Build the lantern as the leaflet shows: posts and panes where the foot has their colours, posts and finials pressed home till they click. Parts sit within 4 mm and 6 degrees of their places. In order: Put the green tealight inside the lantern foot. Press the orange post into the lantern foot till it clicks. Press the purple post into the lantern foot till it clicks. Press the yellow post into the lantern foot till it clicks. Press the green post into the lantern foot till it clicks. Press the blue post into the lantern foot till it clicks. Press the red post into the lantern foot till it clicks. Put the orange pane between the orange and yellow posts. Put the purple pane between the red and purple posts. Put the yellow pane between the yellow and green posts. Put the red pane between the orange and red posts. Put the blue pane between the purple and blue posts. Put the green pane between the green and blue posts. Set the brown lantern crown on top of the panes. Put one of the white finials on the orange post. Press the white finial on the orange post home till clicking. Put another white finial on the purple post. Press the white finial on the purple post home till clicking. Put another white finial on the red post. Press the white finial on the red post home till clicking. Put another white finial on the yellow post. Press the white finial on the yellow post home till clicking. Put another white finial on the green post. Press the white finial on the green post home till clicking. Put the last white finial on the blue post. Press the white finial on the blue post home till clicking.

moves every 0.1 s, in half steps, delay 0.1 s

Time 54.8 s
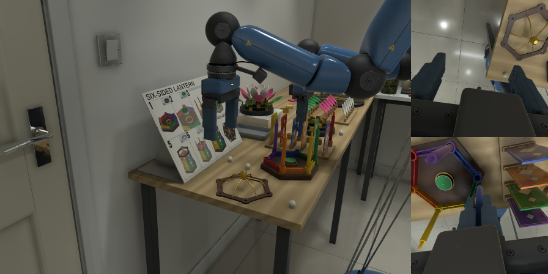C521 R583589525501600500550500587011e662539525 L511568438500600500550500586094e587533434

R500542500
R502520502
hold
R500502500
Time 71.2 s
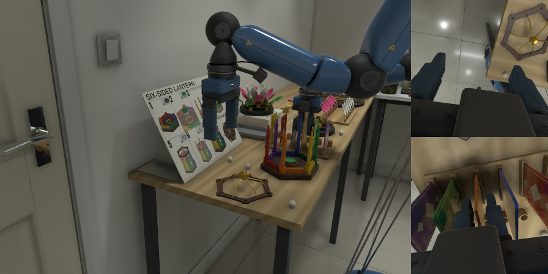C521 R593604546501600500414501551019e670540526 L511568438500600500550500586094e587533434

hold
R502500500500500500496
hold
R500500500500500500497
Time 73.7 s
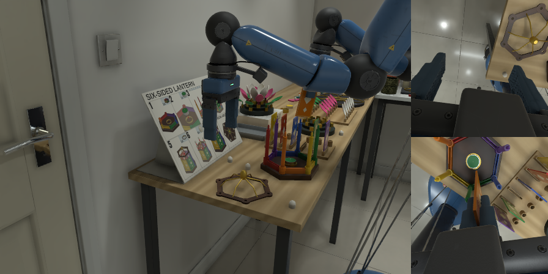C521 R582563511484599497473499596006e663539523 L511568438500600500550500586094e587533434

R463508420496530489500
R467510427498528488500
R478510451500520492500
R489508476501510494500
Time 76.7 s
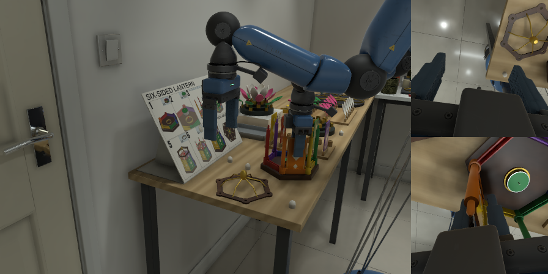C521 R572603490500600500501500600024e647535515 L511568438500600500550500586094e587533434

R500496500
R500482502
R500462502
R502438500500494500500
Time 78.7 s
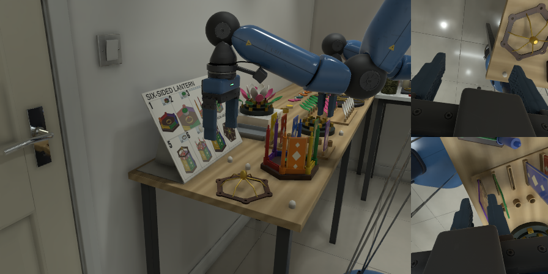C521 R607584531500600500420500560024e686540524 L511568438500600500550500586094e587533434

R521518522500482500500
R508510511
R503504504502498500500
hold
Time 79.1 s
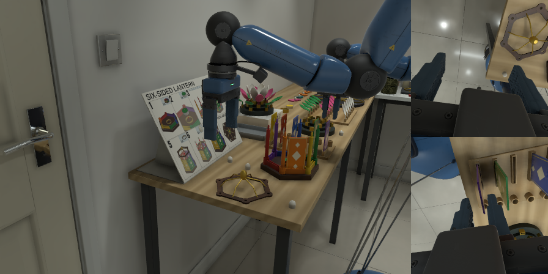C521 R611587536500600500414500550024e689540523 L511568438500600500550500586094e587533434

hold
R500514500
R500534500
R500556500
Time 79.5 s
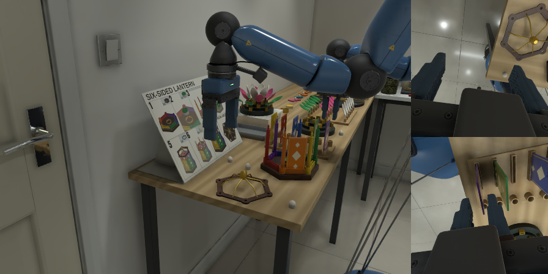C521 R610588536500600500414500550024e689540523 L511568438500600500550500586094e587533434

R500570500
R500560500
R500538500
R500516500
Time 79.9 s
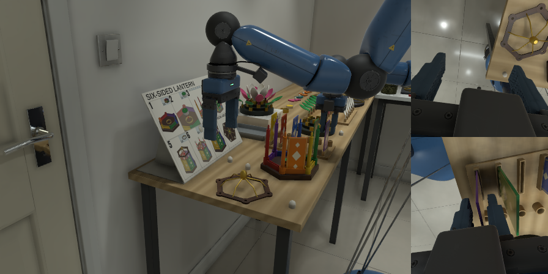C521 R611602536500600500414500551024e689540523 L511568438500600500550500586094e587533434

R500504500
hold
R500500500500500500495
hold
hold
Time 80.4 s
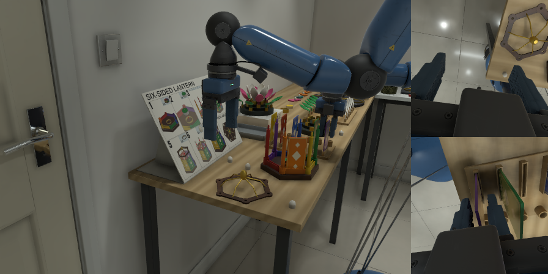C521 R610604536500600500414500551024e689540523 L511568438500600500550500586094e587533434

hold
R500498500500500500495
hold
R500500500500500500496
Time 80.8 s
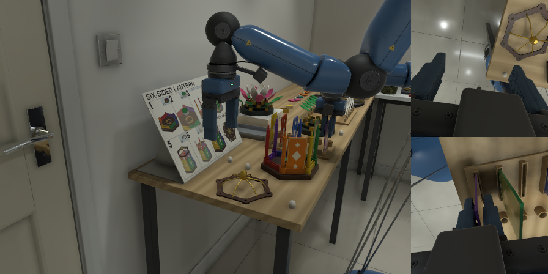C521 R610604536500600500414500551014e689540523 L511568438500600500550500586094e587533434

hold
R500500500500500500497
hold
R500498500500500500497
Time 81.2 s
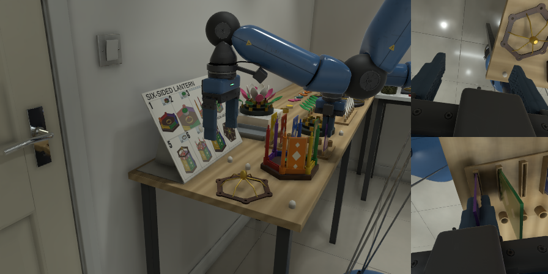C521 R610604536500600500414500551007e689540523 L511568438500600500550500586094e587533434

hold
R500500500
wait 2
R500484500
R500466500
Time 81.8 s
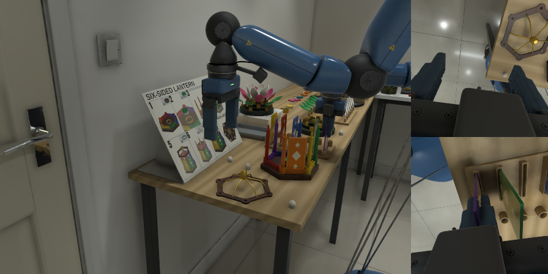C521 R610604536500600500414500550006e689540523 L511568438500600500550500586094e587533434

R500440500
R498418500
R493410497500500502500
R486414493501500506500
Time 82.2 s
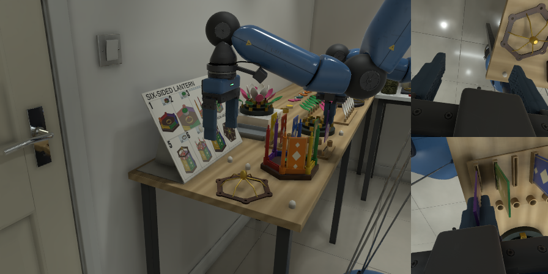C521 R610589536500600500414500551006e689540523 L511568438500600500550500586094e587533434

R477422488502500510500
R466432484500500512500
R453442479501500514500
R440450473500500512500
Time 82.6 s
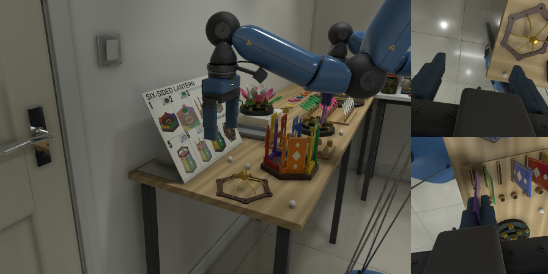C521 R602571532490600501414491550006e683540524 L511568438500600500550500586094e587533434

R427462470500500508500
R414470468497500507500
R408478468
R406482468498500500500
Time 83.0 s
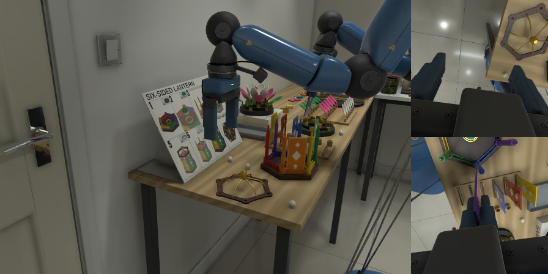C521 R587565526486599501415487551006e671540525 L511568438500600500550500586094e587533434

R408488468499500496500
R410492467498500492500
R414500470500500488500
R424508477501500485500
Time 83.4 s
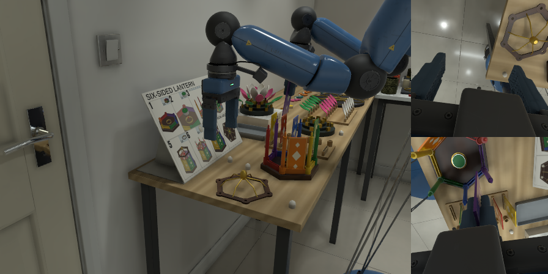C521 R567563519491600500414492551006e649536523 L511568438500600500550500586094e587533434

R450514484501500485500
R474516491500500490500
R491510498
hold
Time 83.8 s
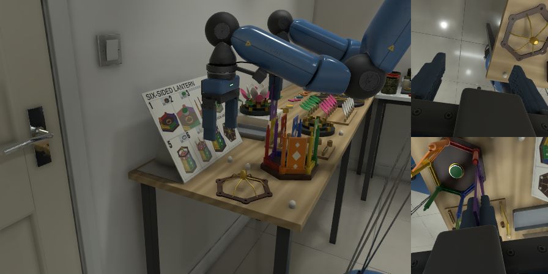C521 R557566516500600501414500551006e634529521 L511568438500600500550500586094e587533434

hold
hold
R502516500
R502536500
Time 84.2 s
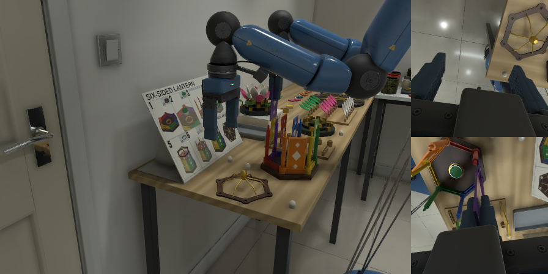C521 R557566516500600500414499551006e634529521 L511568438500600500550500586094e587533434

R500564500
R500586500500500500500
R502598500
R502598500
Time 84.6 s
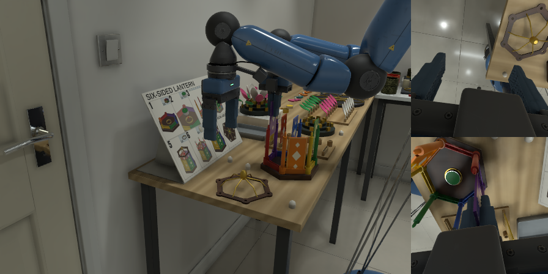C521 R557585516500600501414500551006e637531521 L511568438500600500550500586094e587533434

R500578500
R500556500
R500538500
R500528500
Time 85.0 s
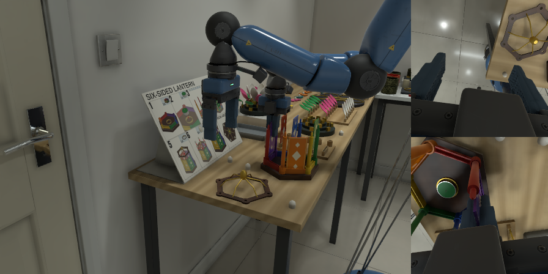C521 R557598516500600500414500551006e636531521 L511568438500600500550500586094e587533434

R500522500
R502520500
R500512500
hold
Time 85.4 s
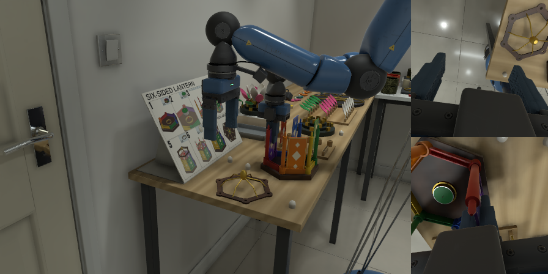C521 R557602516500600501414500551006e636530521 L511568438500600500550500586094e587533434

hold
hold
R500504500500500498518
hold
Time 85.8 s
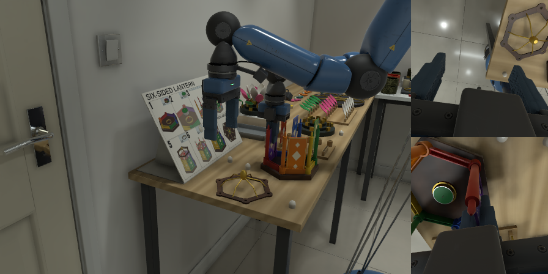C521 R557602516500600500414500551006e636530521 L511568438500600500550500586094e587533434

hold
hold
hold
hold
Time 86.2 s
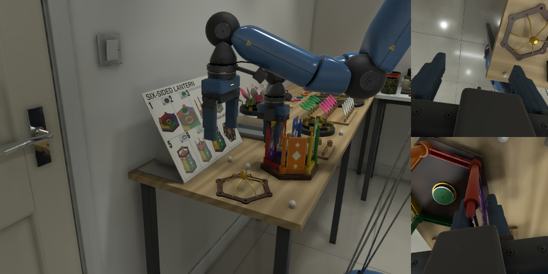C521 R557603516501600500414501551024e635530521 L511568438500600500550500586094e587533434

R502496500
R502484500
R500466500
R500442500
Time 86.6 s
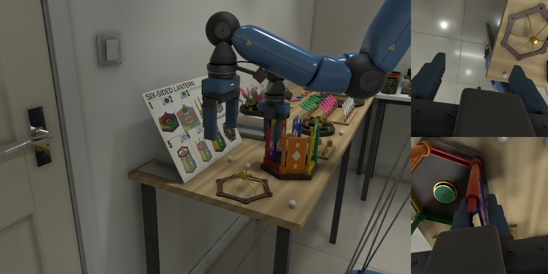C521 R557601516501600500414500551024e636530521 L511568438500600500550500586094e587533434

R501424504
R505422513
R508434529
R512452549
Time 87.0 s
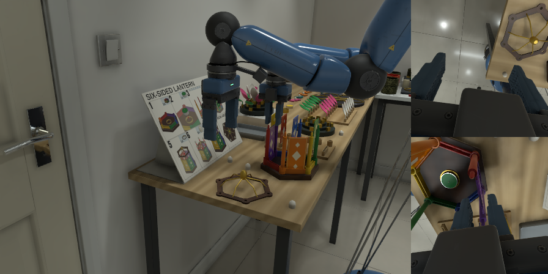C521 R558585518500600500414500551024e637531522 L511568438500600500550500586094e587533434

R513468565500500500500
R518486580
R521500592
R521512596
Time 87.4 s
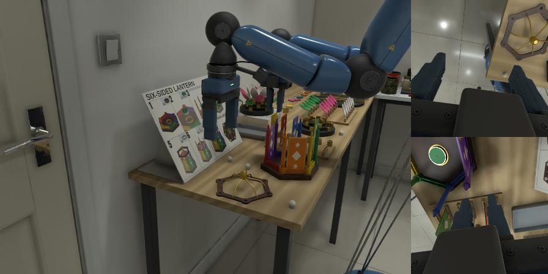C521 R561580533500600500414500551024e640532527 L511568438500600500550500586094e587533434

R521516596
R521522594
R519524586
R514522560
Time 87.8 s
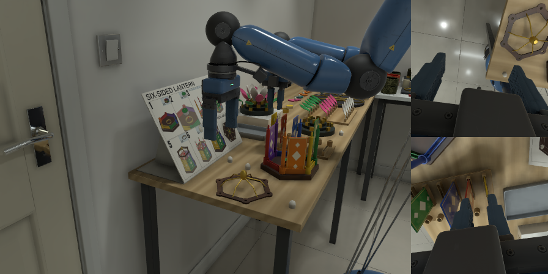C521 R566584554500600500414501551024e642533533 L511568438500600500550500586094e587533434

R509518535
R505512513
hold
R500500500
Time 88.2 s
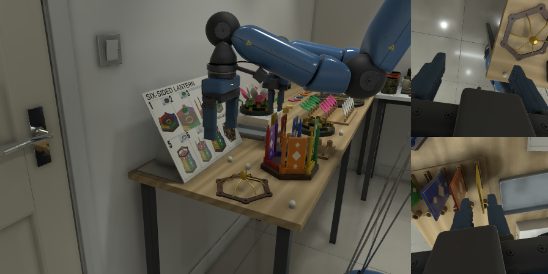C521 R567587561500600500414500551024e643533536 L511568438500600500550500586094e587533434

R500498500
R500502500
R500514500
R500532500500500502500
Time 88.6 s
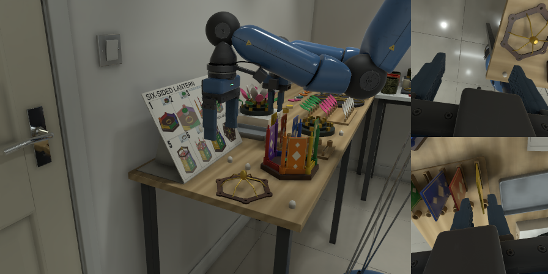C521 R567588561500600500414500551024e643533536 L511568438500600500550500586094e587533434

R500554500
R502570500
R500560500
R500538500
